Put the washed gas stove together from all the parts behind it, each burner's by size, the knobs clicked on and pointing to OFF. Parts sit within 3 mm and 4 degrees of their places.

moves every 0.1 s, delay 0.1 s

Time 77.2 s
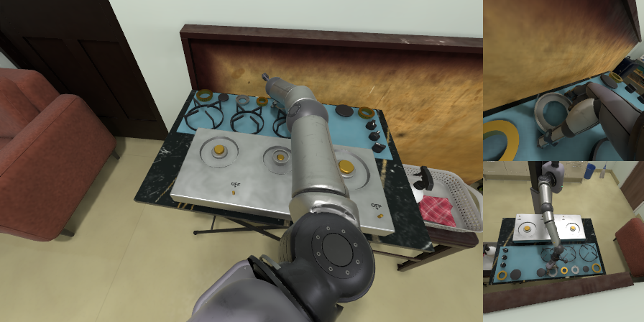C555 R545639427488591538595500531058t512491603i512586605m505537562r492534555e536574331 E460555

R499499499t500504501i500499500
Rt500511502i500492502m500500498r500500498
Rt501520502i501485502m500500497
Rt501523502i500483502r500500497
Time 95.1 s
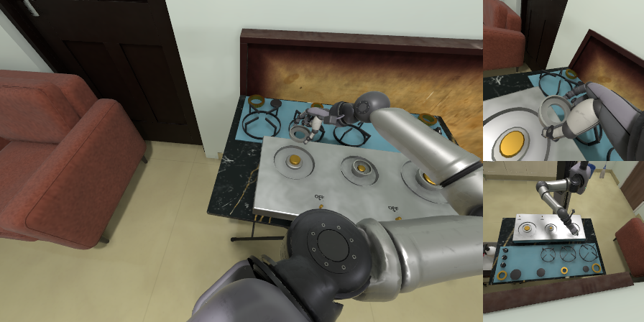C555 R545609353462592488468499595041t513502605i512575606m505538553r491536547e596569268 E460555

R490506462499479500500
R492507469500483500500
R494508478500488500500
R496505488500493500500
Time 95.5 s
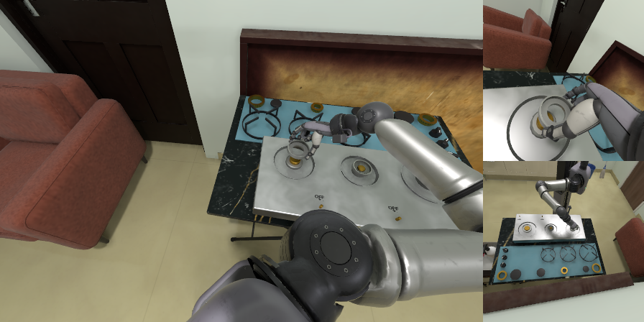C555 R542612340466591478446500584041t513502605i512575606m505538553r491536547e596572262 E460555

hold
hold
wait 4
R498500501
hold
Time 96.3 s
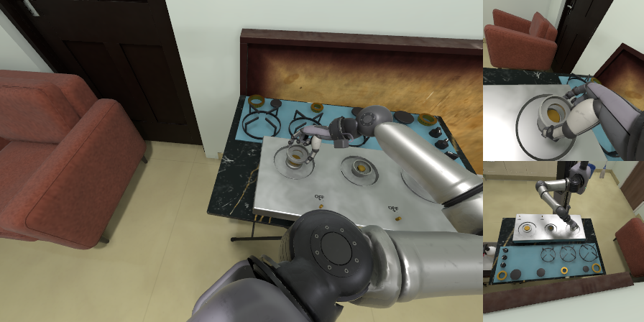C555 R542613338467591477442500582041t513502605i512575606m505538553r491536547e596573260 E460555

Rt500519500i502481499
R499500500
hold
hold
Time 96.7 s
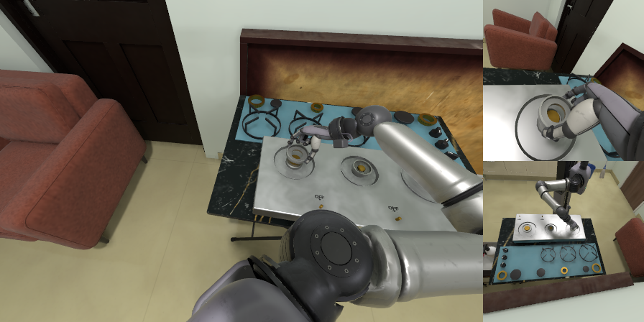C555 R542613338467591477442500582042t512502605i513575606m505538553r491536547e596573261 E460555

R499502500499500500500
R498505500498500499500
R498509500498500499500
R499511500
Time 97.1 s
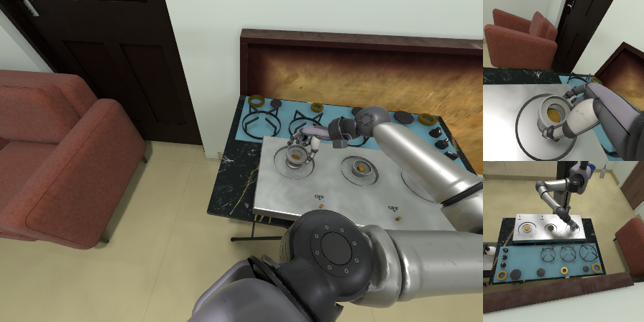C555 R542614338467591476442501582041t512502605i514575606m505538553r491536547e596573261 E460555

R499511500t502519499i500481499
R499510500
R499508500
R499506500
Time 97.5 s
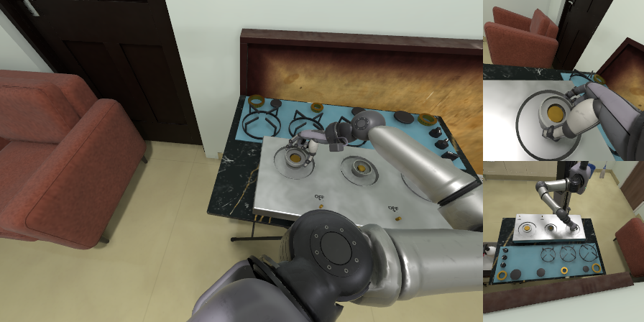C555 R541618338467591475442502582041t512502605i513575606m505538553r491536547e596573262 E460555

R499503500
hold
R499500500
hold
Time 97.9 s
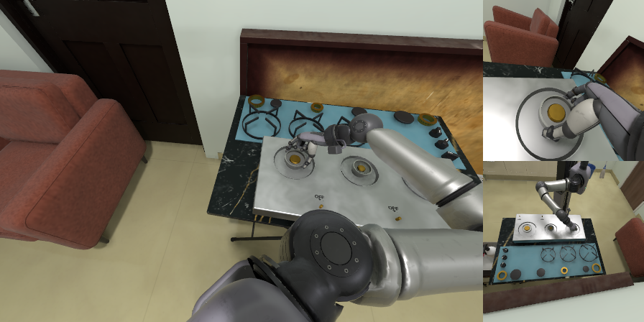C555 R541620338467591475442502582041t512502605i512575606m505538553r491536547e596573262 E460555

hold
Rt501510500i500490500
R499499500t499500500i500500501
Rt500499500i500502500
Rt500497500i500502500
R499499500t500497500i500503500
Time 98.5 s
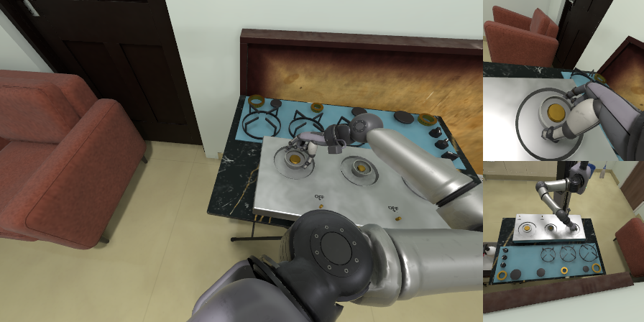C555 R541619338467591475442502582044t512500604i512577606m505538553r491536547e596573262 E460555

R499498500t500494500i500506500m500499502r500499502
R499492500t500496500m500500505r500499504
R499486501t501497500m500500505r501498505
R502476505500503500500m500500505r501499505
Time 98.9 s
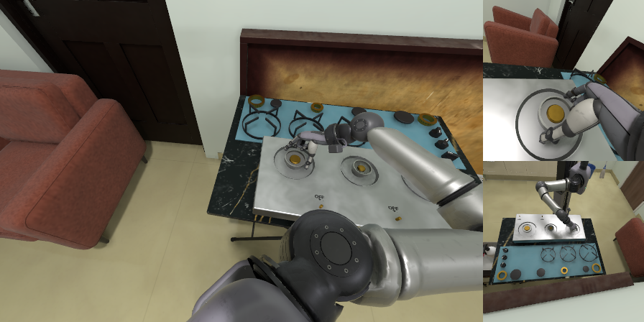C555 R541618338467591475443502582053t512495604i512583606m505537556r491535550e596573262 E460555

R506471512500506501500i500501500m500500504r500499504
R512473524500512501500m500499504r500500503
R518480535500517502500
R521487542500520502500r500500501
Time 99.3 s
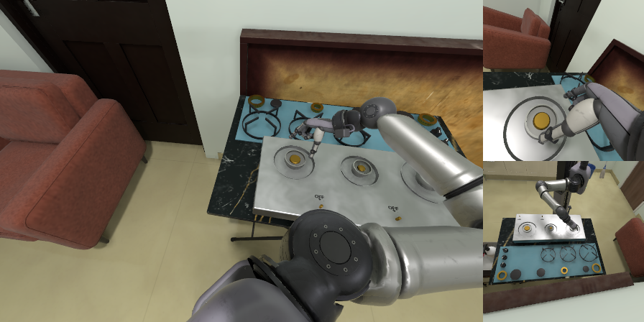C555 R545609344464591478451501587053t513494604i512584605m505537561r492534555e596571263 E460555

R523493543500521502500e499499518
R522497543501521501500e498499519
R522500543501521501500e497496521
R522502544501521501500e497496521
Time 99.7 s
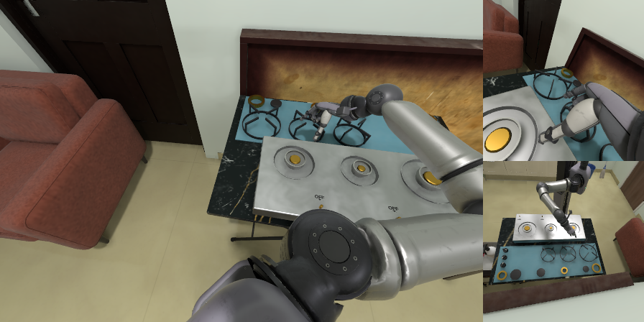C555 R553606360457590489475500597053t513494604i512584605m505536562r492534555e596570270 E460555

R522503544501521502500e496496522
R522504543501522502500
R522506543501522501500
R522508543501521501500
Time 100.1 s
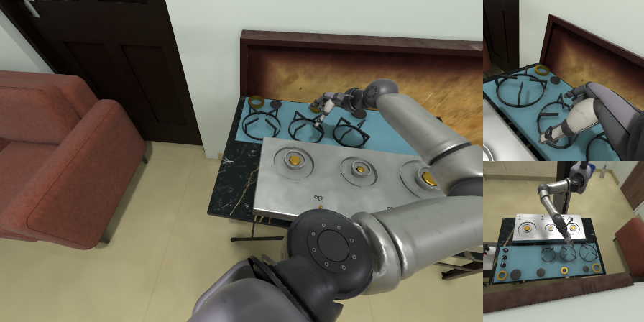C555 R561609377454589501501499600053t513494604i512584605m505536562r492534555e594570278 E460555

R522509543501521501500
R522510543501521502500
R521511543501522502500
R521513543501522501500
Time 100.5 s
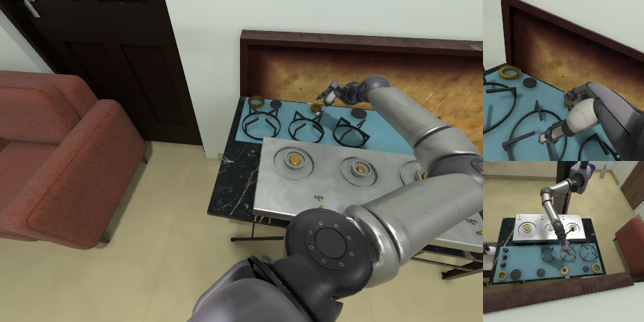C555 R569612393454587514527499596053t513494604i512584605m505536562r492534555e591568288 E460555

R521515543501521501500
R522517543501521501500
R521519542501521501500
R519523538500520501500
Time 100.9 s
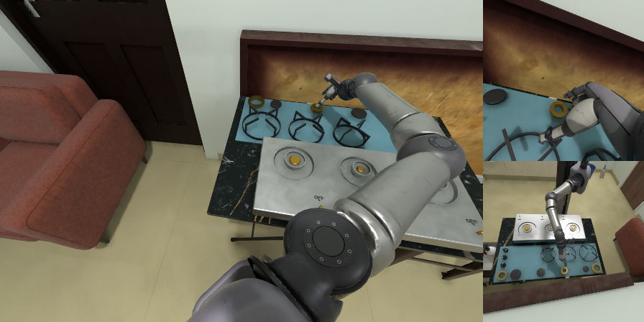C555 R578618409457586526552500586053t513494604i512584605m505536562r492534555e584570301 E460555

R516525532500517501500e466517537
R511523522501512500500e471517528
R506519513501507500500
R503511505
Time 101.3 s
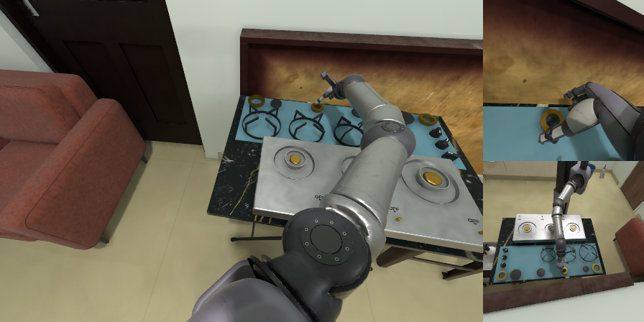C555 R583625420461586534567501574053t513494604i512584605m505536562r492534555e573574313 E460555

hold
hold
R499500499
hold
hold
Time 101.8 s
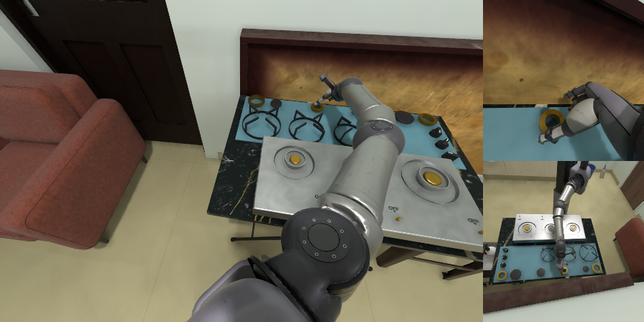C555 R584628421462585535568500573053t513494604i512584605m505536562r492534555e570576316 E460555

hold
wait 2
R498498498
hold
R499498498
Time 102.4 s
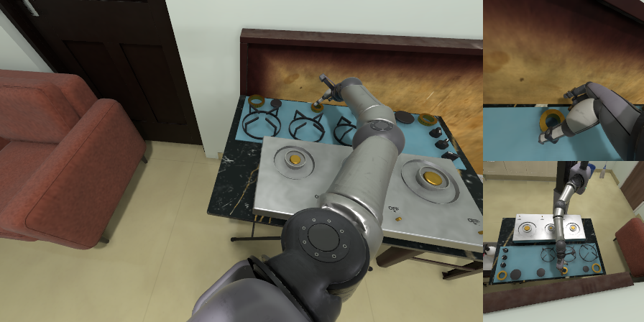C555 R584628421462586535568500573053t513494604i512584605m505536562r492534555e570576316 E460555

hold
hold
R499505499500501500500t500505500i501498500
R499512499i501497500
R499517499500501499500t500505500i500498500
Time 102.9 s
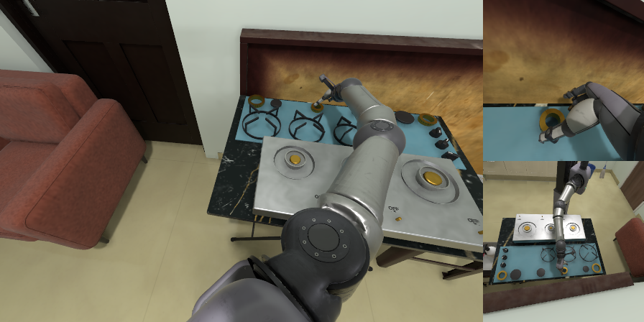C555 R584629421462586535568500573050t513497605i513582606m505536562r492534555e570576316 E460555

R499518499500501499500i500501499
R499516498
R499513498i500503498
R499509499t500502500i500505499
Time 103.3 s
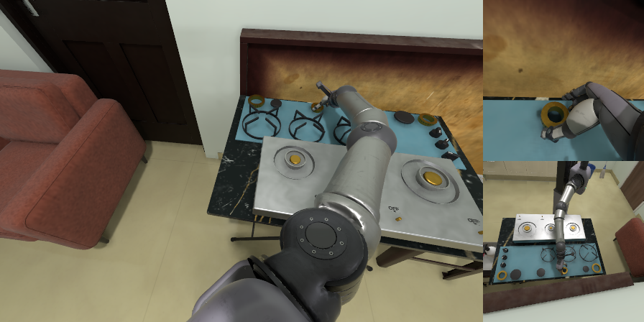C555 R584635421463586536569500572044t513500605i513577607m505536562r492534555e568578317 E460555

R499507499t500509500i500499500m500500499r500500499
Rt499500500i500503498m500500501r500500501
Rt500498500
Ri500501499m500500501r500500501
